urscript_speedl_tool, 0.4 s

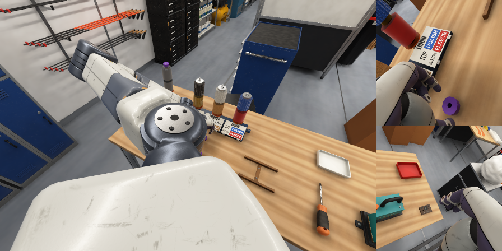R 576 193 -100, 0 100 0, 98 0 19, 96, tips 15 -12 123, 21 106 124, 4 106 125, -13 107 122, -28 104 102. L 83 608 465, 0 100 0, -94 0 -33, 31, tips 15 -15 125, 15 -78 126, 6 -44 75, -10 -40 66, -22 -39 60. Base. Head 79 49. Camera 648, 0 76 65, 100 0 0

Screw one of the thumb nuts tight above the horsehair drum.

speedl(in_tool([0.000, 0.000, 0.000, 0.00, 0.00, 0.00]), a=5) # right
rq_move(0) # right
set_thumb([0.000, 0.000, 0.000]) # right
set_index([0.000, 0.000, 0.000]) # right
set_middle([0.000, 0.000, 0.000]) # right
set_ring([0.000, 0.000, 0.000]) # right
set_little([0.000, 0.000, 0.000]) # right
speedl(in_tool([0.006, 0.001, 0.048, -0.01, 0.01, 0.01]), a=5) # left
rq_move(173) # left
set_thumb([0.000, 0.000, 0.000]) # left
set_index([0.000, 0.000, 0.000]) # left
set_middle([0.000, 0.000, 0.000]) # left
set_ring([0.000, 0.000, 0.000]) # left
set_little([0.000, 0.000, 0.000]) # left
set_base([0.000, 0.000, 0.000])
set_head([0.00, 0.00])
